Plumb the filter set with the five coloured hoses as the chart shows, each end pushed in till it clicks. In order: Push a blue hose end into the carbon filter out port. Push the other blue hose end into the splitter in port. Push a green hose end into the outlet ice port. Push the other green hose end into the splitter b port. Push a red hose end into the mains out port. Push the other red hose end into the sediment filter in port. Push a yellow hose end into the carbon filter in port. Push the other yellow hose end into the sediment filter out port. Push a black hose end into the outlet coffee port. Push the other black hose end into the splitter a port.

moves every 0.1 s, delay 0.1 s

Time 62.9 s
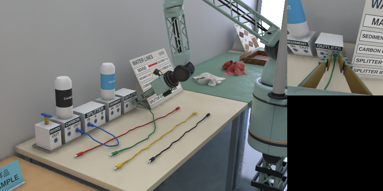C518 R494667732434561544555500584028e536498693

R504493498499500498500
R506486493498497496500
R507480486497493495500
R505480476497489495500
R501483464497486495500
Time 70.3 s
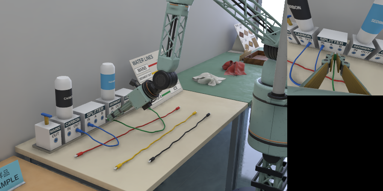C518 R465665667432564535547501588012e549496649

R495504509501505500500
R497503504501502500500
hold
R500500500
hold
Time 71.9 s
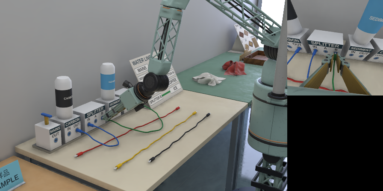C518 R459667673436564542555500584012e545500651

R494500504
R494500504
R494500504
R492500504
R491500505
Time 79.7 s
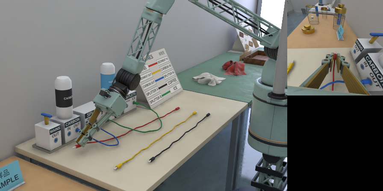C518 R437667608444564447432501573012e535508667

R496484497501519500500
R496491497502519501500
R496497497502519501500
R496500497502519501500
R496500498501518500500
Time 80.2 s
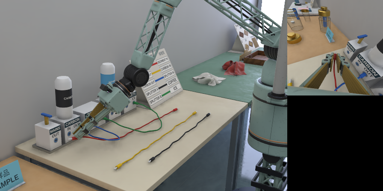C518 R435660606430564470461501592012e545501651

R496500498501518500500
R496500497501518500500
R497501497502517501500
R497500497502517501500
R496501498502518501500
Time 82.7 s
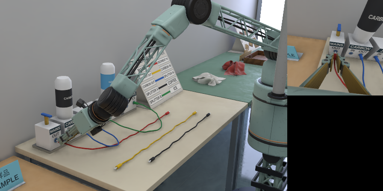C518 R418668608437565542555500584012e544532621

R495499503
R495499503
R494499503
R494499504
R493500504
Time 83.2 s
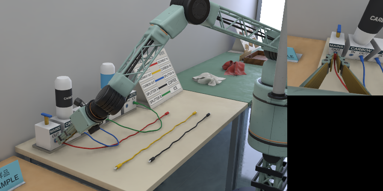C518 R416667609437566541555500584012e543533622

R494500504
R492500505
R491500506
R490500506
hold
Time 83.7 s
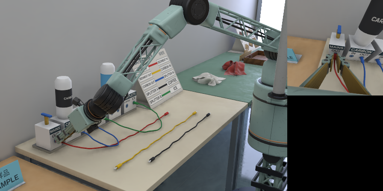C518 R415667610437566541555500584012e543533623

hold
R496500503
R498500502
R499500501
R501500500
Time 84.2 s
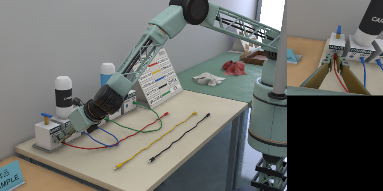C518 R415667610437566541554500584012e543533623

R502500500
hold
hold
R500500501500501500517
R500500501
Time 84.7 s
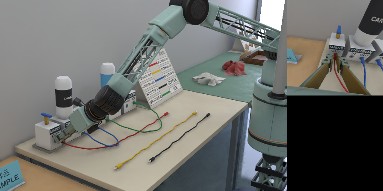C518 R415668610436565541554501584012e543533623

R499500501
R500499500
R504495497
R510489495500501500500
R518482495500504500500
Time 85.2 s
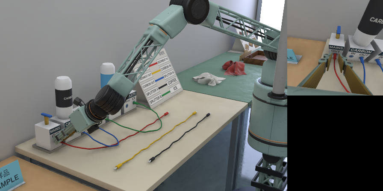C518 R417665609436565541555501584029e544531622

R526480498501507499500
R533483508501511499500
R537486520500515499500
R539493531501517499500
R539498536501517499500
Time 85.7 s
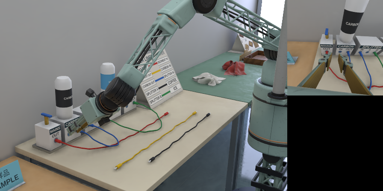C518 R434657616445565552570502572029e550520620

R539502539501517499500
R538500541501517498500
R538500541501517498500
R538501541502518498500
R538500540502518498500
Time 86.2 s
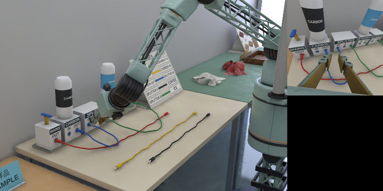C518 R454657637460565565586502550029e552513625

R538500540501518498500
R539500541501518498500
R539501541501517498500
R539500541501517498500
R538500541501518498500
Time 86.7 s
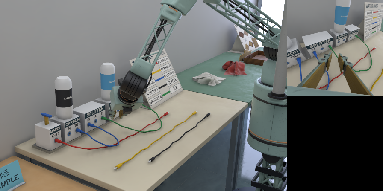C518 R473657656478565573596502527029e551508630

R538501540501518498500
R538501540501517498500
R538500541501517498500
R538500541501517498500
R539500541501517498500
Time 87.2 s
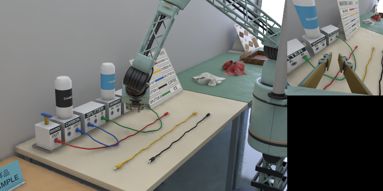C518 R493657677499565576600502499029e549502640

R539500541500517498500
R538502541500517498500
R538504541500517498500
R537508540501517499500
R536512538501517499500
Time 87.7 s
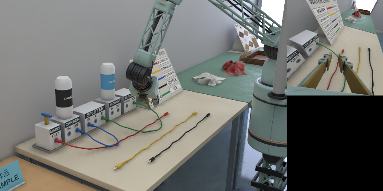C518 R513658699521565573596501472029e545498655

R531515534500515498500
R527515529500513498500
R520512521500510499500
R514509514500507499500
R508504508500505500500
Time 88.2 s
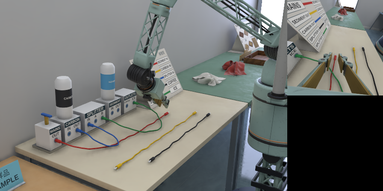C518 R527665714537564567587500451029e539501669

R504503504
hold
hold
hold
hold
R500504502
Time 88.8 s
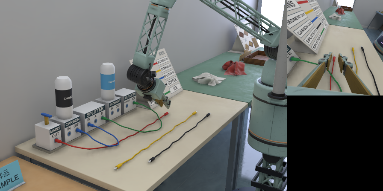C518 R529666716539564566586500448029e538502671

R501510504500501500500
R502518506
R503523506500501499500
R502522505
R502518504
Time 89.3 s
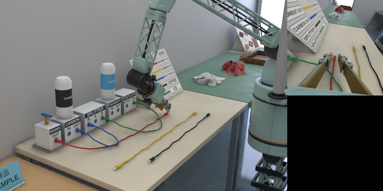C518 R530673718541564565585500447029e534508672

R501510502500500501500
R501504501
R500501500
hold
hold
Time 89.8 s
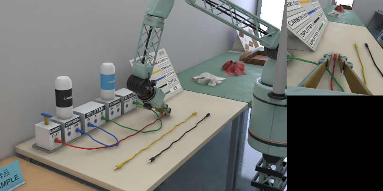C518 R530678719541564565585500447029e531512672

R500500500500500500471
hold
hold
hold
hold
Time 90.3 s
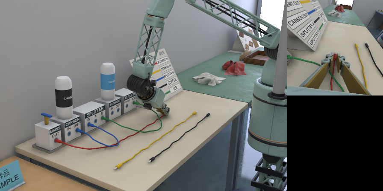C518 R530678719541564565585500447012e531512672

hold
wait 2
R501500497500498500500
R503499493500496500500
R506497486500492500500
R509495482500488500500
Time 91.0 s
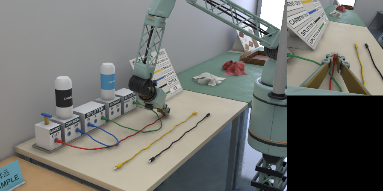C518 R531678716537564567588500452012e533511668

R511494477500485500500
R510493475500484500500
R509492474500484500500
R508493475500484500500
R505493475499484499500
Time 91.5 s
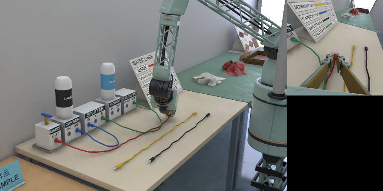C518 R536674705517564575597501478012e542505652

R503492476499484499500
R500492477500484499500
R498492478500483500500
R494491479500483500500
R491491480500483500500
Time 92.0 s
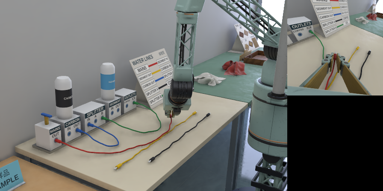C518 R536670691491564576599500512012e556498634

R486492482500483500500
R483491483500483500500
R479489484500482501500
R476488486500482501500
R472488489500481501500
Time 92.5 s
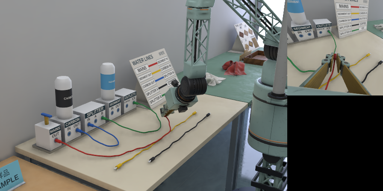C518 R528665683470564571592499540012e562494630

R468487490499481501500
R464488493499482501500
R461491497500483501500
R458496500500484501500
R456499502500486502500
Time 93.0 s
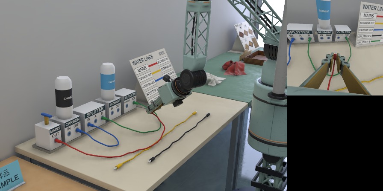C518 R509660679450564558575499566012e563488636

R454504506499487502500
R454508509499488501500
R456510512499489501500
R459511514499491502500
R466511514499493502500
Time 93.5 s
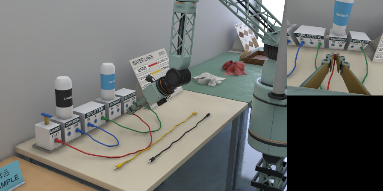C518 R483664683439564546559499580012e551493651

R473509513499495501500
R481507511499497501500
R487505508
R493503505500499501500
R496501503
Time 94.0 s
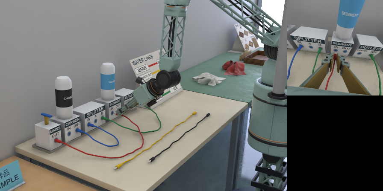C518 R474667688436564543556500583012e546496658

hold
hold
hold
R500500500500499500500
R498500501
R496500503500498500500
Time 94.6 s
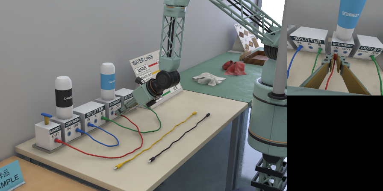C518 R473667688435564542554500584012e545497659

R495501504
R495500503
R495500503
R495500503
R494500504
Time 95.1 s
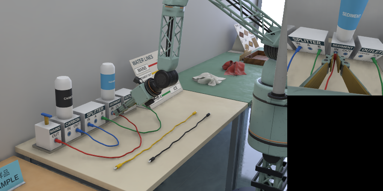C518 R471667690435564541553500585012e544497661

R493500504
R493500504
R493499504
R492500505
R491500505
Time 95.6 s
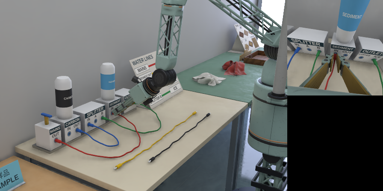C518 R469667691436565541553500585012e544496663

R489500506
R491500505
R493500504
R494500503
R496500502
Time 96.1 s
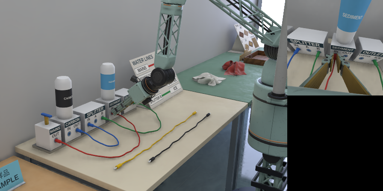C518 R468667691436565540553500585012e543496664

R498500501
R499500500
R501500499
hold
hold
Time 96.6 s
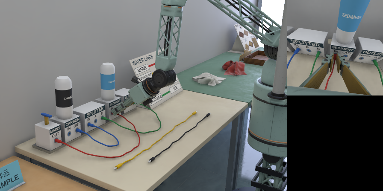C518 R469667691435564541553500585012e543497663

hold
R501500500500500500516
R500500500
hold
hold
R500499500
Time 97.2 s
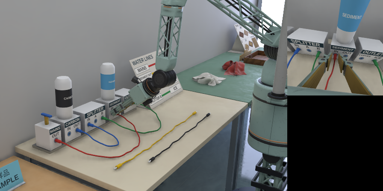C518 R469667691435564541553500585028e543497663

R504495497
R509490493500499500500
R514483486500495500500
R517480478500491500500
R517482469500487500500
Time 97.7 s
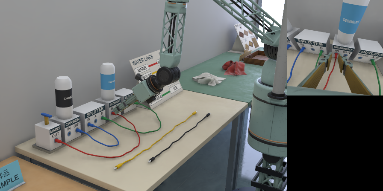C518 R473662687433564538549500587028e547493662

R512487462500484499500
R507494457500482499500
R504498455500481500500
R502501454499480500500
R502501453499480499500
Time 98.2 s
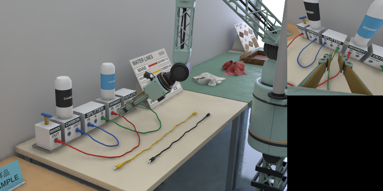C518 R478657663424563514517499598028e554486656

R502501453499480499500
R502501454498480500500
R502501454498479500500
R502501453498479499500
R501501453498479499500
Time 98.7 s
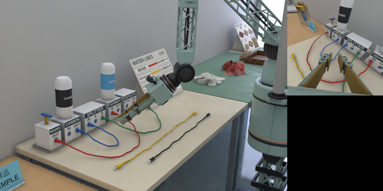C518 R480657638424564488483499599028e556486653

R501501454498479499500
R502500454499479499500
R502501453499479500500
R501502453498479500500
R501504454498479499500
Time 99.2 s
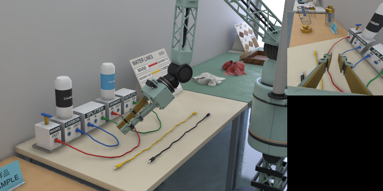C518 R481657615431564466454498589028e556486652

R501508456498479499500
R501512457498479499500
R500515462498480499500
R500515469498483499500
R500512477498486499500
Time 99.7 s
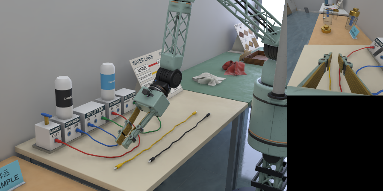C518 R482663593447565445427499569028e552492651

R500509483499490499500
R500504491499494500500
R500503496499496500500
R499501499
hold
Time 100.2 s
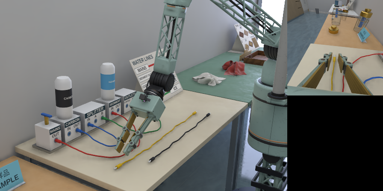C518 R482666587455564438419500559028e547497651

hold
hold
R499505499
R498511497
R496519495500499500500
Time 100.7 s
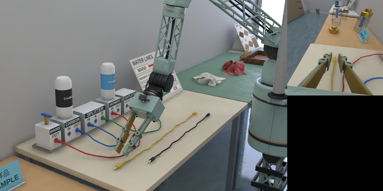C518 R481668586455564438419500558028e546499651

R495523494
R495521495
R497517496
R499510499500500500500
R500506500
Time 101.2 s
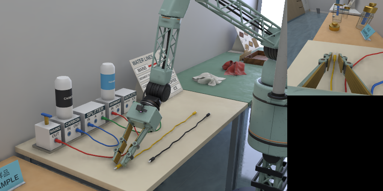C518 R479677584456564437418500557028e542508648

R500501500
hold
R500500500500500500471
hold
hold
hold
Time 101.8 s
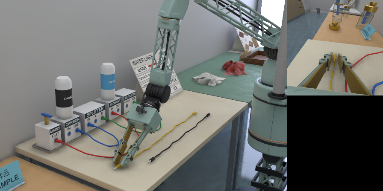C518 R479678584456564437418500557021e541509648

hold
hold
hold
hold
R500494500
R499488500500502500500
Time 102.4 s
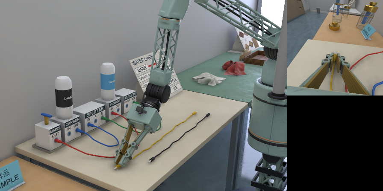C518 R479678584456564437418500557012e541509648

R497479503500506500500
R494474505501511500500
R491471509501515500500
R487472512501518500500
R483478515501520501500
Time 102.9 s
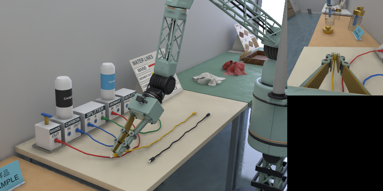C518 R475664587445564447431501573012e550496646

R482484516501521501500
R481492516501521501500
R481497516501521501500
R481500516502521501500
R482501516502521501500
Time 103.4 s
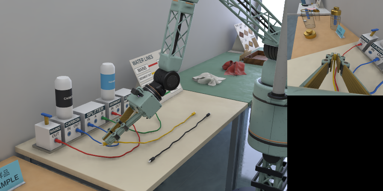C518 R465660596430564468460502592012e556493641

R482500516502521501500
R482500516502521501500
R482501517502521501500
R482501516502521501500
R481501515501521501500
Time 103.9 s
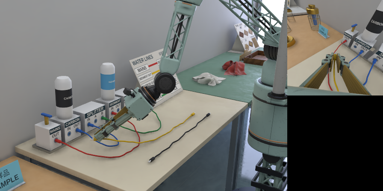C518 R456660604424564492491501600012e558495635

R481500516501521501500
R480501517501520501500
R480503517502520501500
R476508519501520501500
R474512521501520501500
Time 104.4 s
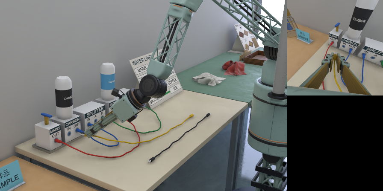C518 R445661612426565520526501596012e557502629

R472514521501518501500
R474513519501515501500
R480511515501511501500
R486508511500508501500
R492504507500505501500
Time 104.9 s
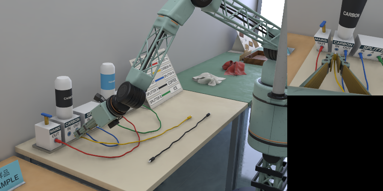C518 R432667622436565541553500585012e547519626

R495502504
hold
hold
hold
hold
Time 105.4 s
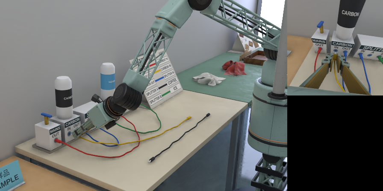C518 R431668623436564542555500584012e546520627

R499500501
R497500502
R496500503
R495500503
R496499503
R496500502
